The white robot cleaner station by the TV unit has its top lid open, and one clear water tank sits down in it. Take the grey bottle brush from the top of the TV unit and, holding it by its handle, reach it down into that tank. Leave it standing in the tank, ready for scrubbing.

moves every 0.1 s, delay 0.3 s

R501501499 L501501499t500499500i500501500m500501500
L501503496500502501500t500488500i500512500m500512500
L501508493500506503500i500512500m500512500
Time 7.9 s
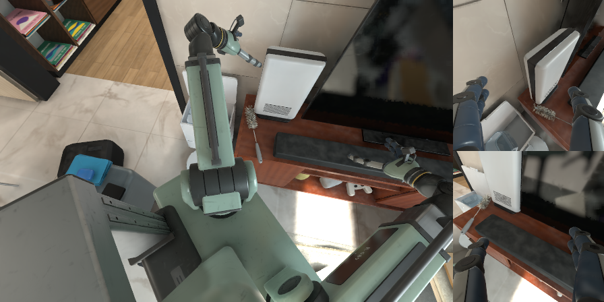C565 R633657326482556581593484532126t500425646i512574647m488574647e626622260 L519621413565559548551513415126t500575645i512426647m488426647e485591357

L501514487499511505500t500489500i500511500m500511500
L501521481498517508500t500493499i500511499m500511499
L501524477498520509500t500494500i500511500m500511500
L501526474498522510500t500494500i500511500m500511500
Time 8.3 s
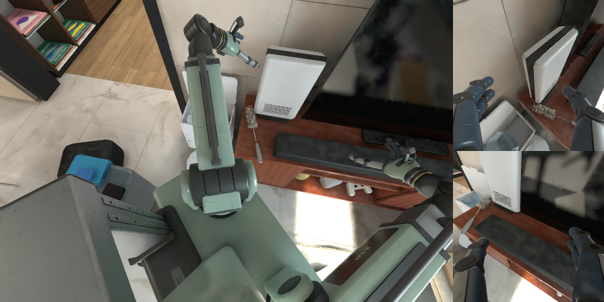C565 R633657326482556581593484532126t500425646i512574647m488574647e626622260 L519623411566561544546514412108t500563646i512438647m488438647e485592357

L502526473498523509500t500494500i500512500m500512500
L503526472497524509500t500493500i500512500m500512500
L504526473497524509500t500492500i500512500m500512500
L504527473497524509500t500491500i500512500m500512500
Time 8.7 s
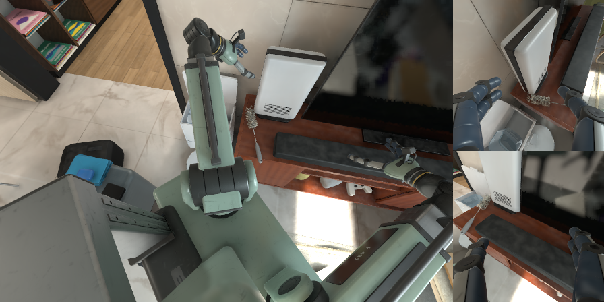C565 R633657326482556581593484532126t500425646i512574647m488574647e626622260 L519632403568568527522515404088t500556646i512451647m488451647e484594359

L506528473498524509500t500491500i500505500m500505500
L507529474498524509500t500491500i500505500m500505500
L509530475499524508500t500491500
L510531476499524508500t500498500i500501500m500501500
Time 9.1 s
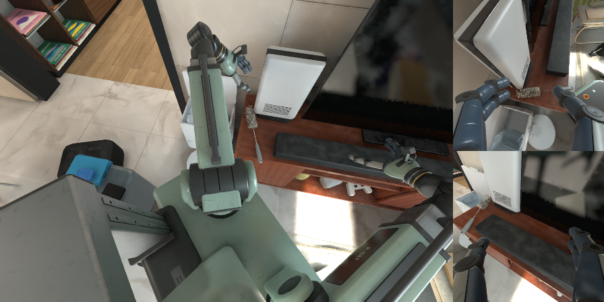C565 R633657326482556581593484532126t500425646i512574647m488574647e626622260 L520641394565576506494514401065t500546646i512464647m488464647e486598362

L511533476500524508500t500493499i500508499m500508499
L513535477500524508500t500495500i500501500m500501500
L514537478500524508500
L516538479501524508500
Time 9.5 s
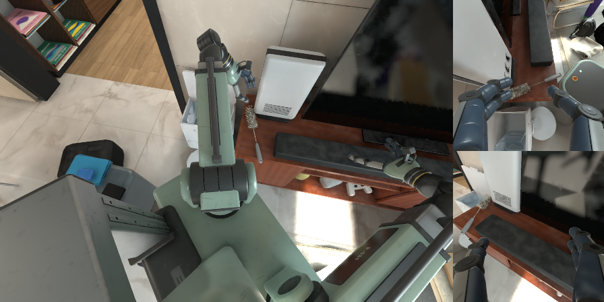C565 R633657326482556581593484532126t500425646i512574647m488574647e626622260 L523651385557581489466511406055t500539646i512467647m488467647e492603364

L517540479502524508500
L517542479502524508500
L517544479503524507500
L518545479503524507500
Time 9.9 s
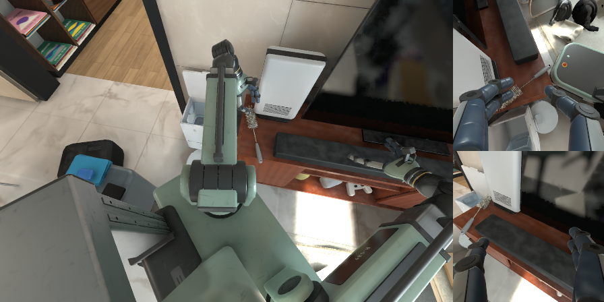C565 R633657326482556581593484532126t500425646i512574647m488574647e626622260 L527664378545586475441508419050t500534646i512467647m488467647e501611364

L518546478503524507500
L518547478504524507500
L517547477504524507500
L516547476504524506500
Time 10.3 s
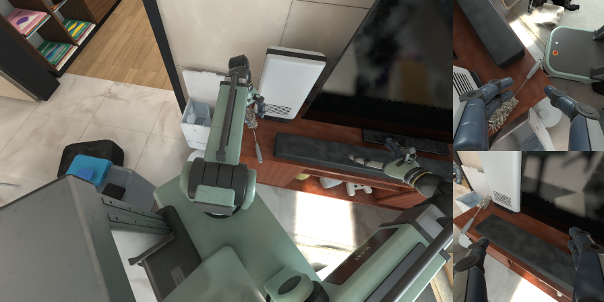C565 R633657326482556581593484532126t500425646i512574647m488574647e626622260 L533678371530590468421504439050t500534646i512467647m488467647e512620363

L515547474504524506500
L514546473505524506500
L512541475505521505500
L510532479504518504500
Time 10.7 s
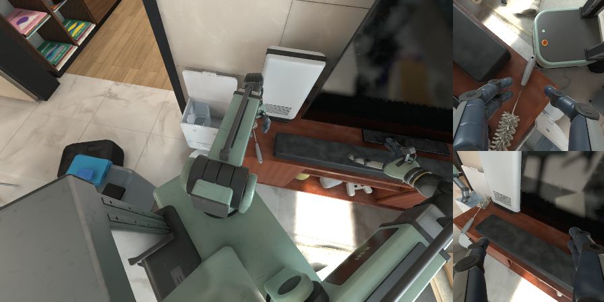C565 R633657326482556581593484532126t500425646i512574647m488574647e626622260 L537694363514593465407500463050t500534646i512467647m488467647e523631358

L506521485503512503500
L504511491
hold
hold
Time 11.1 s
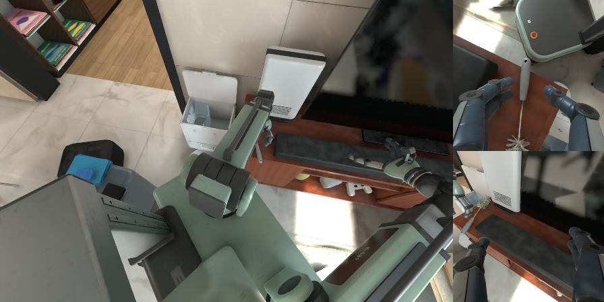C565 R633657326482556581593484532126t500425646i512574647m488574647e625622260 L540706356502595468401496484050t500534646i512467647m488467647e531639351

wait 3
L501501499
hold
hold
L503517497502500499500t500495500i500505500m500505500
L505532495503500498500t500492498i500505499m500505499
L505540494504500498500t500495500i500504500m500504500
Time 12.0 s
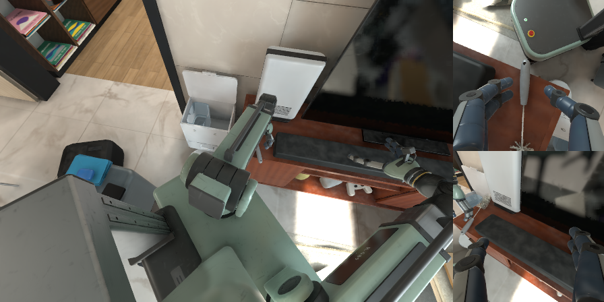C565 R633657326482556581593484532126t500425646i512574647m488574647e625622260 L541707355501595469401496485050t500534646i512467647m488467647e532640350

L504537495504500498500t500491498i500507499m500507499
L502528496504500498500t500501500i500500501m500500501
L502520497t500502500i500499500m500499500
L501512497t500504501i500498500m500498500
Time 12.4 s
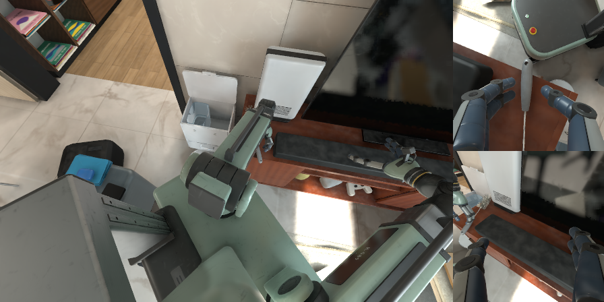C565 R633657326482556581593484532126t500425646i512574647m488574647e625622260 L542716354502596471401498485040t500528645i512472646m488472646e532648348

hold
hold
Lt500496500i500504500m500504500
hold
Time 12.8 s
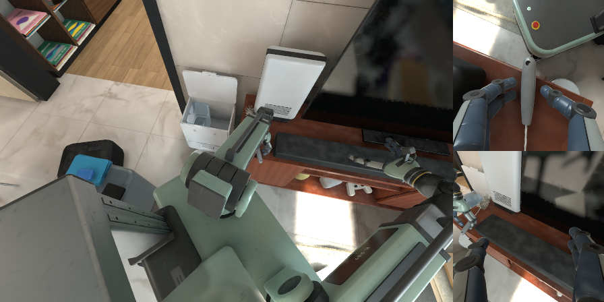C565 R633657326482556581593484532126t500425646i512574647m488574647e625622260 L542722353504596474401500485040t500529645i512472646m488472646e531651346

Lt500495500i500504500
Lt500496500i500504500
Lt500496500i500504500m500504500
Lt500496500i500504500
